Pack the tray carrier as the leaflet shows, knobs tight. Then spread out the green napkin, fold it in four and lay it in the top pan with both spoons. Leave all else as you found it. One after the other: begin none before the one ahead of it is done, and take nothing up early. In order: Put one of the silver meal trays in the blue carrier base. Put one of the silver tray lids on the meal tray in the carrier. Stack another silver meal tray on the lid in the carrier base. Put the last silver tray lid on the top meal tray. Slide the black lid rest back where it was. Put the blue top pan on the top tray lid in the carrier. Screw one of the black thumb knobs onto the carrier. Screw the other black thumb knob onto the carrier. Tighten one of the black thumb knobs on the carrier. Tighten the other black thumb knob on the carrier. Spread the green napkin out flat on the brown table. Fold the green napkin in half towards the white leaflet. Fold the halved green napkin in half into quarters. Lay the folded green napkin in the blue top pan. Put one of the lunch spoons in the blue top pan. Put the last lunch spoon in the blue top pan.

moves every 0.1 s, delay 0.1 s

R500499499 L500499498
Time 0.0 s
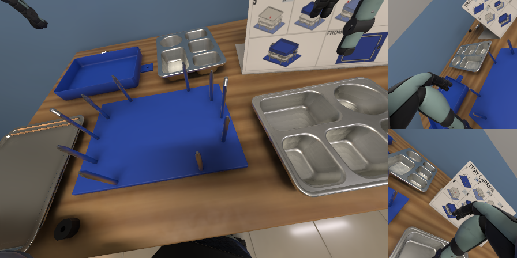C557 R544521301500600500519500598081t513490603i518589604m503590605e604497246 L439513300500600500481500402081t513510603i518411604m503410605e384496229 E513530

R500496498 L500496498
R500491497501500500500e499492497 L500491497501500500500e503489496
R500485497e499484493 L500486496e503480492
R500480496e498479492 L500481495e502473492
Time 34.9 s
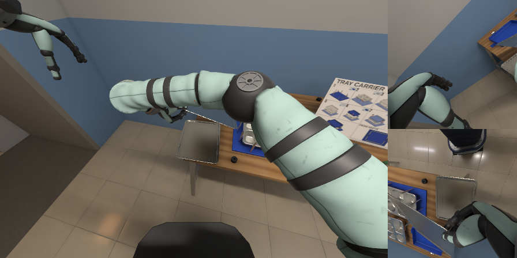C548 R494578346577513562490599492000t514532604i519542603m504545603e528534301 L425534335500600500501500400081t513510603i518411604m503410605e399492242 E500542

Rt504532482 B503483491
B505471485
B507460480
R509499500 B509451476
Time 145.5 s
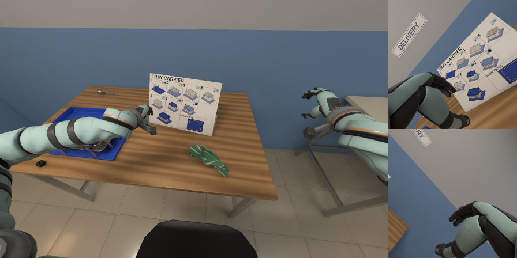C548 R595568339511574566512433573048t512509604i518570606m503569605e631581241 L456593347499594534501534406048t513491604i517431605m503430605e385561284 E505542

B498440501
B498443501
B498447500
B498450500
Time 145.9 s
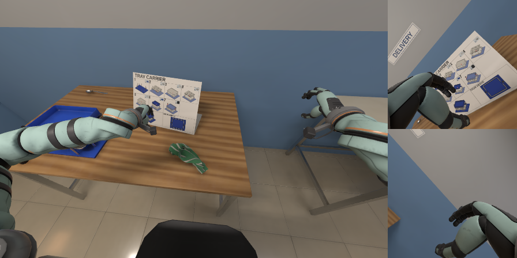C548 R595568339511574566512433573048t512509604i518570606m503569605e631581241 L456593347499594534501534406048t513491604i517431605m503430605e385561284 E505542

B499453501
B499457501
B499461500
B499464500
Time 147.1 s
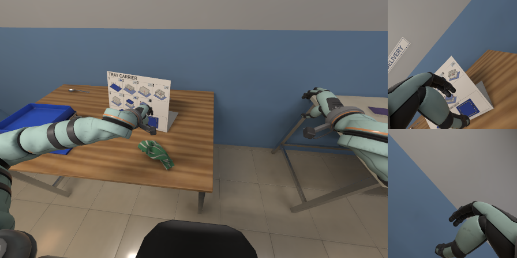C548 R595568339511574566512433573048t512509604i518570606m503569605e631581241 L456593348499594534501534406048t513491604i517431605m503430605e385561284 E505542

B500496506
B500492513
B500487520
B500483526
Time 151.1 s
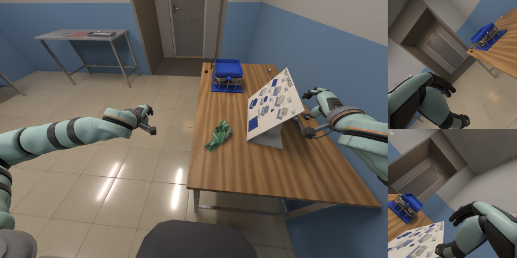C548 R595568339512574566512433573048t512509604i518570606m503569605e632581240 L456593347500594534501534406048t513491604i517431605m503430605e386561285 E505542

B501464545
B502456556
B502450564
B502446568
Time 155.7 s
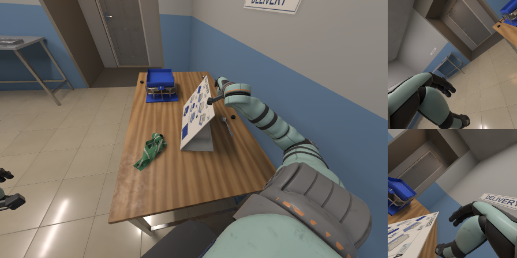C545 R538571388498581558502442581048t512509604i518570606m503569605e599584316 L389593283476594525565534432048t513491604i517431605m503430605e381562189 E462540

R541500515497518499500e502497500
R541501515497518500500e500499500
R540507517496516500500e499501500
R537513518496514500500e500501499
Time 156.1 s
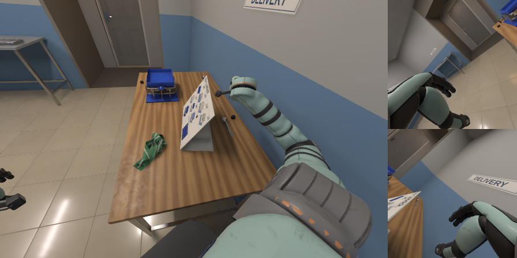C545 R556573396513584552522446581048t512509604i518570606m503569605e600583315 L389593283476594525565534432048t513491604i517431605m503430605e381562189 E462540

R531521517495511500500e501502498
R523528517495507501500
R517533516495503501500
R514535514495501501500
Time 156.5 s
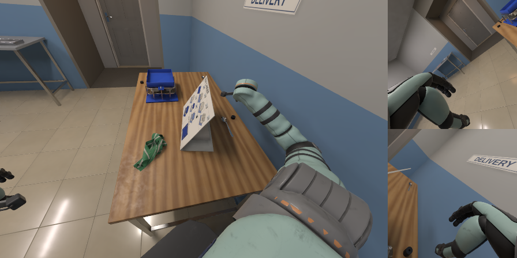C545 R567586404517588543532453582048t512509604i518570606m503569605e601585314 L389594283476594525565534432048t513491604i517431605m503430605e381562189 E462540

R512535514495500502500
R512535514495500503500e500502499
R512536514495500502500e499501501
R512535514495499502500
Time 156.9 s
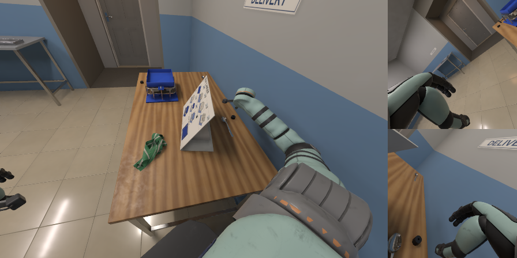C545 R573603410514592536534461586048t512509604i518570606m503569605e600586313 L389593283476594525565534432048t513491604i517431605m503430605e381562189 E462540

R511533514495499502500
R510531512496500502500
R508523508497500502500
R505513505498500501500
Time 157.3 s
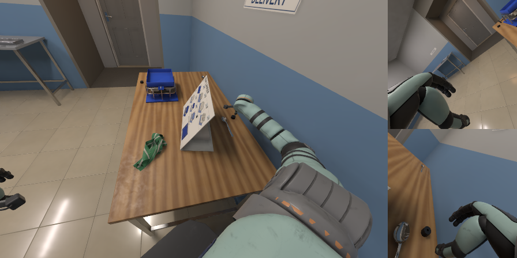C545 R577617416511595530534468589048t512509604i518570606m503569605e598587315 L389593283476594525565534432048t513491604i517431605m503430605e381562189 E462540

R502505501
R500500499
hold
hold
hold
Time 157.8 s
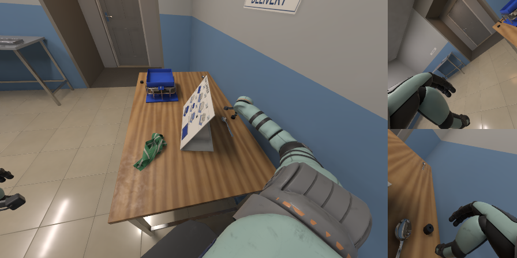C545 R577619416511595529534469589048t512509604i518570606m503569605e597588315 L389593283476594525565534432048t513491604i517431605m503430605e381562189 E462540

hold
hold
R499497499
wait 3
L500499499
L500502499e501509501
R500497498e502502502 L500506499e501517501
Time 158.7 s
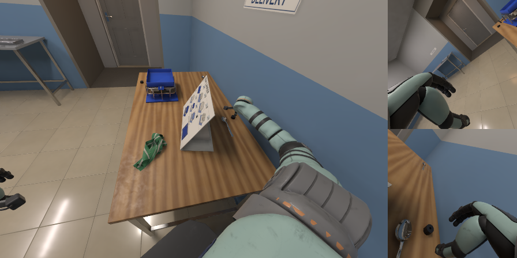C545 R577619416511595529534469589048t512509604i518570606m503569605e597588315 L389593283476594525565534432048t513491604i517431605m503430605e381563189 E462540

Re503504502 L500508499e500520502
R500497499e502506503 L500510499e499522502
Re502508503 L500512499500500500500e499523502
Re503510503 L500515498e499526502
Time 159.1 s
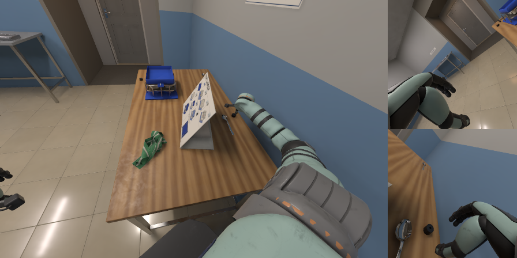C545 R579613414511595529534469589048t512509604i518570606m503569605e600586314 L391593282477594524565534432048t513491604i517431605m503430605e382568188 E462540

Re503510504 L500517499e498528503
Re503511504 L499518499e498529504
R500496499e503511504 L500518499500500500500e497529504
Re503512505 L500519499e497530504
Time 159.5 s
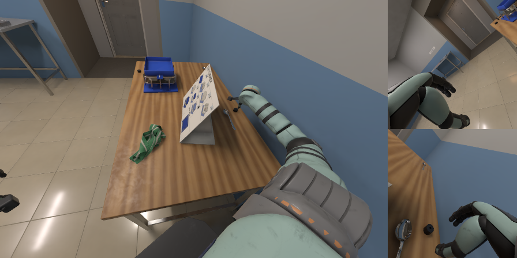C547 R582604410511595529534469589048t512509604i518570606m503569605e605581312 L394592278477594524565534431048t513491604i517431605m503430605e384571185 E462540

Re502512505 L500519499e497530504
Re501512505 L500519498e497530504
Re501512505 L500518498e497529504
R500498498e501512505 L500517498e496528505
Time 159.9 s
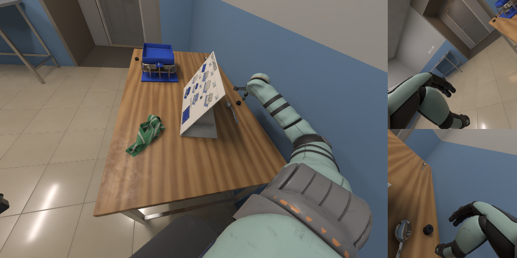C549 R587592405511595529535469589048t512509604i518570606m503569605e610575308 L398590273477594524564533431048t513491604i517431605m503430605e386573182 E462540

Re500512505 L500515499e496526506
R500498499e499511505 L500513499e497523506
Re499509505 L500510499e498519504
R500499499e499508504 L501508498e498517504
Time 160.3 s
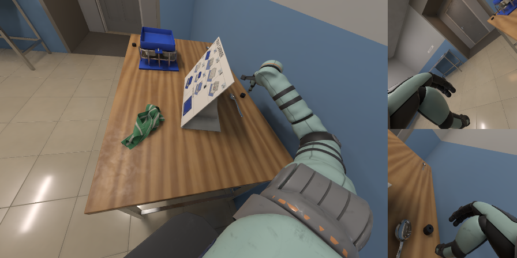C551 R592582400511595529535469588048t512509604i518570606m503569605e614569304 L401587269477594524564533431048t513491604i517431605m503430605e388572180 E462540

Re499506504 L501506498e499514503
Le501514503
L500500499501500500500e503514503
Le503510502
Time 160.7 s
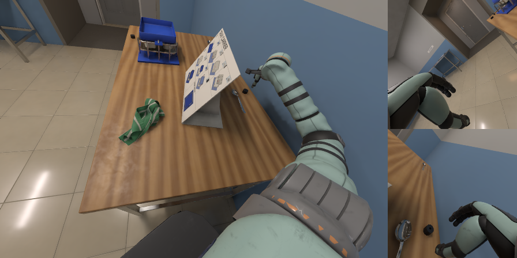C552 R593577398512595529536469588048t512509604i518570606m503569605e616567303 L403585268477594525563534431048t513491604i517431605m503430605e389574180 E462540

hold
hold
hold
R502503503498500501500
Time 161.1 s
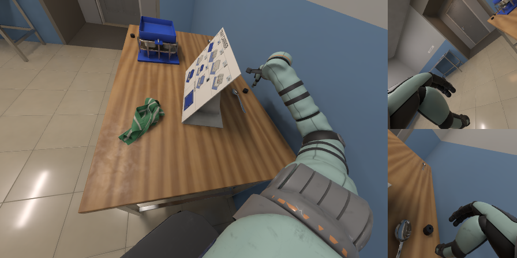C552 R594577397512595529536469588048t512509604i518570606m503569605e616567303 L403585267477594525564534431048t513491604i517431605m503430605e390574180 E462540

R504508509496500502500
R507514516494500503500 L500499499
R509519522492500503500
R510521525491500503500
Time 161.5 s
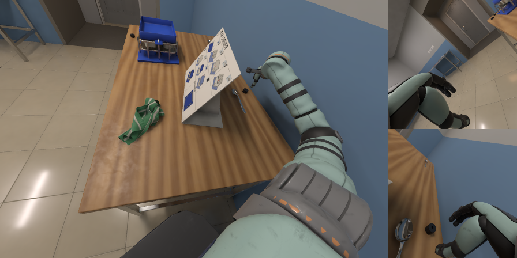C552 R596583403508597521537477590048t512509604i518570606m503569605e612565308 L403585267477594525564534431048t513491604i517431605m503430605e390574180 E462540

R511521525492500504500
R511520525492500504500
R511520524492500504500
R509519521493500503500
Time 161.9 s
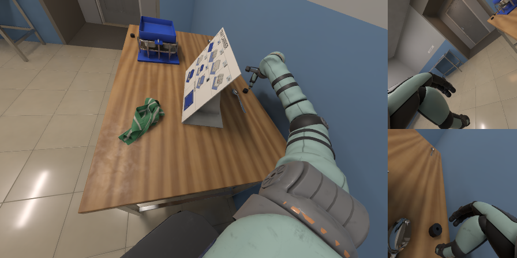C552 R600593414503600507538492592048t512509604i518570606m503569605e601563318 L403585267477594525564534431048t513491604i517431605m503430605e390574180 E462540

R506519516494500502500
R503518508
R500518502
R500515499
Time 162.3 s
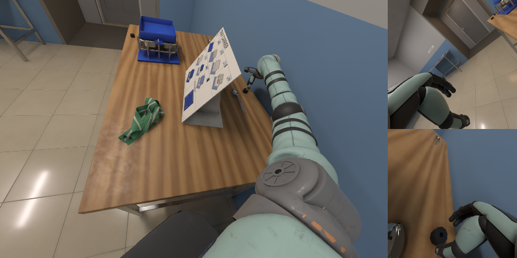C552 R603602420500600500538500593048t512509604i518570606m503569605e592564324 L403585267477594525564534431048t513491604i517431605m503430605e390574179 E462540

R500512498500500500500
R499506498
hold
hold
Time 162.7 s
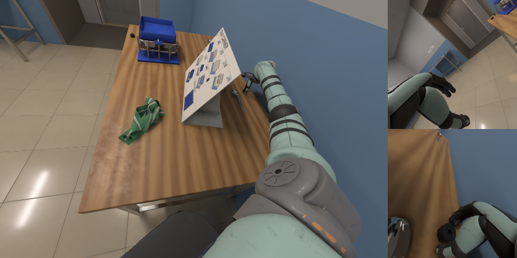C552 R602607420500600500538500593048t512509604i518570606m503569605e592565324 L403585267477594525564534431048t513491604i517431605m503430605e390574179 E462540

Rt500503500i500498500m500497500
Rt500509500i500492500m500492500
Rt500512500i500489500m500488500
Rt500511500i500489500m500489500
Rt501504499i500497499m500498499
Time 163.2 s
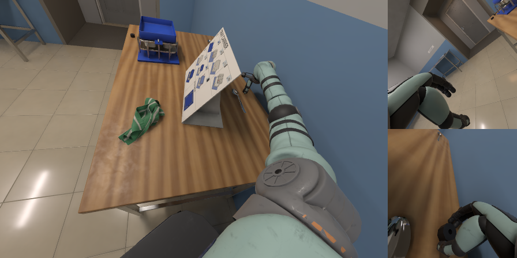C552 R602607420500600500538500593034t512516604i518563606m503562605e592565324 L403585267477594525564534431048t513491604i517431605m503430605e390574179 E462540

Rt501511498i500493498m500498499
Rt502518495i500489497m500495498
Rt501518495i499488497
Rt502518494i499486496m500493498
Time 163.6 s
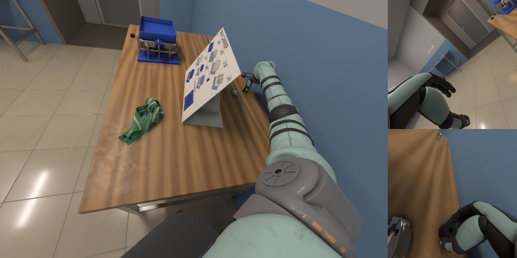C552 R602607420500600500538500593024t513522604i518559605m503558605e592565324 L403585267477594525564534431048t513491604i517431605m503430605e390574179 E462540

Rt502518495
hold
hold
hold
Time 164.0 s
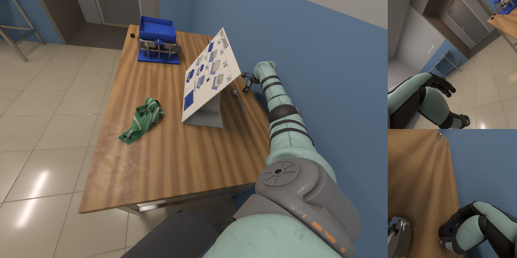C552 R602607420500600500538500593024t512522604i518559605m503557605e592565324 L403585267477594525564534431048t513491604i517431605m503430605e390574179 E462540

R500492498
R500485498
R499477496501500499500
R497471491503500499500
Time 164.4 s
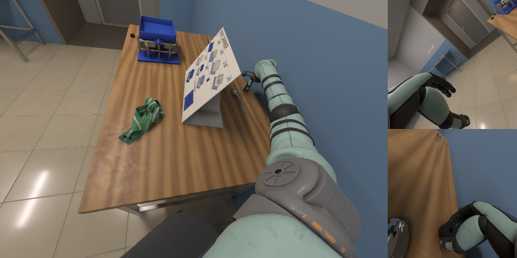C552 R602603420500600500538500593024t512522604i518559605m503557605e593564324 L403585267477594525564534431048t513491604i517431605m503430605e390574179 E462540

R494469482506500498500
R490470473509500497500
R487471467510500496500
R487472466510500496500
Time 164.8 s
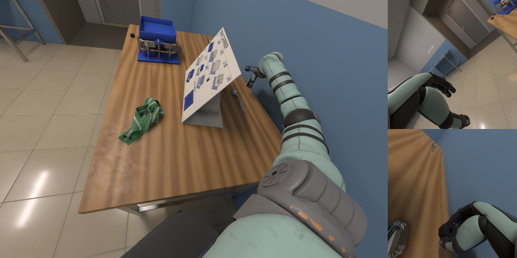C552 R600592414504600509538491592024t512522604i518558605m503557605e604563316 L403585267477594525564534431048t513491604i517431605m503430605e390574179 E462540

R487473468510500496500
R488475470510500496500
R492481477507500497500
R495488485504500498500
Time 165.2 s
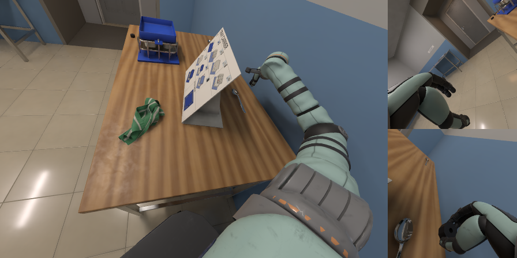C552 R594580400511596526536472589024t512522604i518558605m503557605e617563303 L403585267477594525564534431048t513491604i517431605m503430605e390574180 E462540

R498493493
hold
hold
hold
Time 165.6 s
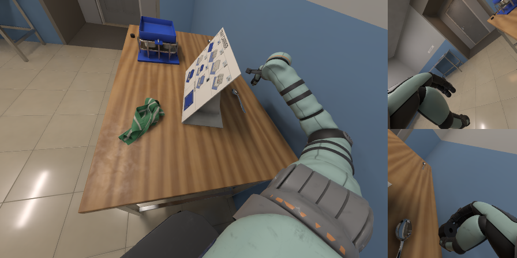C552 R594578397512595528536470588024t512522604i518558605m503557605e617563302 L403585267477594525564534431048t513491604i517431605m503430605e390574180 E462540

R500498498
R500496498 L500496498
R500491498501500500500e498499501 L500491498e503496500
R501484498e497494501 L501485498500500501500e506492499
R501478497501500501500e497486500 L501479498501500501500e508486497
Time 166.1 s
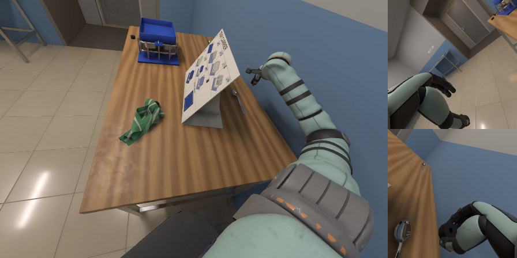C551 R592578399512595529536469588024t512522604i518558605m503557605e616566303 L402585268476594525563535431048t513491604i517431605m503430605e390576181 E462540

R501475497e497483501 L501475498e508482498
R500473498e496481502 L500473498e508481499
R499474499e496480502 L500475498e508482499
R499477499e497481501 L500478499e508483498
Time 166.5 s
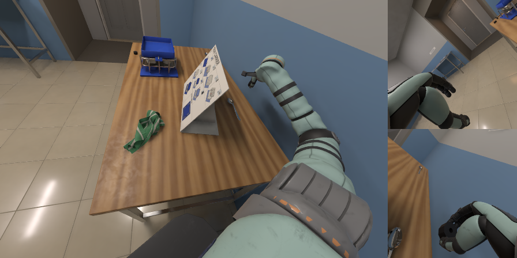C549 R587579405511595529536469588024t512522604i518558605m503557605e609570310 L398585273476594526564535432048t513491604i517431605m503430605e389579185 E462540

R500479499e497482501 L500480499e508483498
R500479499e497483501 L500480499e507483498
R500480498e496484501 L500481499e507484498
R500480498e496484500 L499480499e507484498
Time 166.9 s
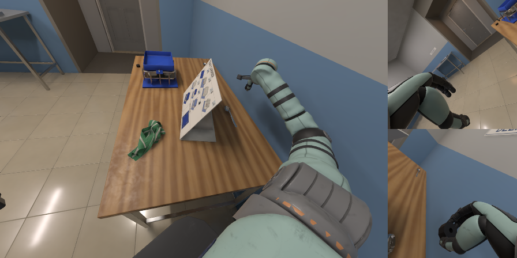C547 R583581410510595529535469588024t512522604i518558605m503557605e604573315 L394588278476594525564535432048t513491604i517431605m503430605e389583188 E462540

R500479499e496483501 L500479499e507483498
R499479499e495483501 L500480498e507483498
R499480499e495484501 L500481498e507484499
R500479499e495485501 L499480499e507485500
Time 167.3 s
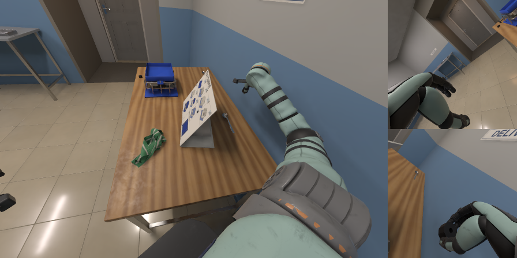C545 R579583415510595529535469588024t512522604i518558605m503557605e599576320 L391590282476594525564535432048t513491604i517431605m503430605e388586191 E462540

R499479499e494486501 L499481499e507486500
R499481498e494486501 L500482499e508487500
R500482498500500499500e493487500 L500482499e508487501
R500483499e492488500 L500483499500500500500e509488500
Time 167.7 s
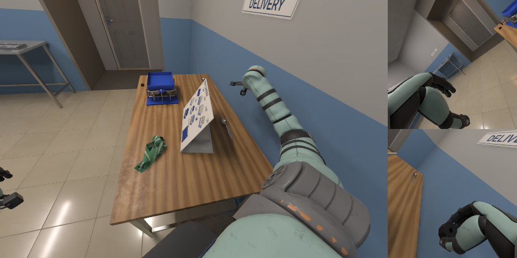C544 R576585418511595529535469589024t512522604i518558605m503557605e594580323 L388592285476594525564535432048t513491604i517431605m503430605e389589194 E462540

R499487499e491491500 L499489499e510492499
Re492499500 Le508500501
L500499498499500500500
L500499499
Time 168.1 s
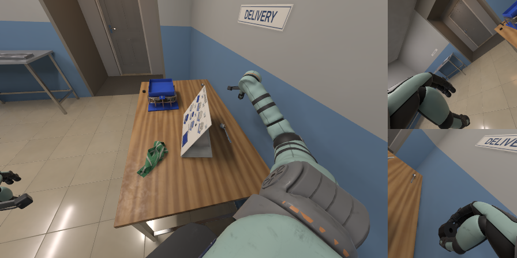C543 R574588420511595529534469589024t512522604i518558605m503557605e590584325 L386595287476594524565534432048t513491604i517431605m503430605e391594196 E462540

R500496500500500500500
hold
hold
R497494495 L500500498
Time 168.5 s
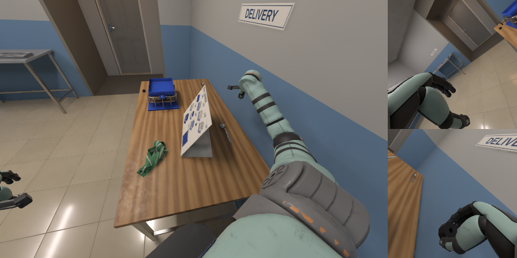C543 R574588420511595529534469589024t512522604i518558605m503557605e590584325 L386595287476594524565534432048t513491604i517431605m503430605e391593195 E462540

R493491493 L499504498
R484486490 L499509498501500499500
R475479485 L498513498
R467475480500499500500 L498513498
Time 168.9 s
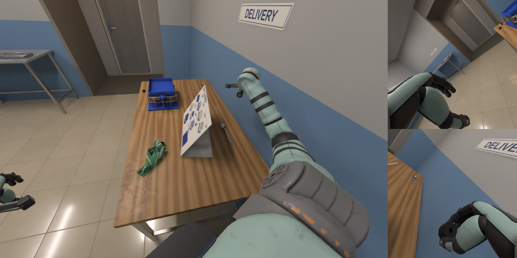C543 R567583416511595529534469589024t512522604i518558605m503557605e587584326 L386599287477594525565534432048t513491604i517431605m503430605e392595193 E462540

R463475477500497500500t501519494m501495499 L499509498
R460480475501493500500 L500504498
R459488474502488500500 L500500498
R460494475502485501500
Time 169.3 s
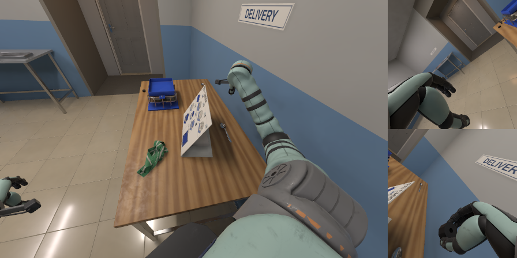C543 R550575406508594532525467591024t511522604i518558605m503558605e582587328 L386602286477594525565534432048t513491604i517431605m503430605e393596192 E462540

R461499475502483501500
R462500476503482501500e500507495
R462500476503482501500e501506495
R462500476503483501500t504518495m500493498
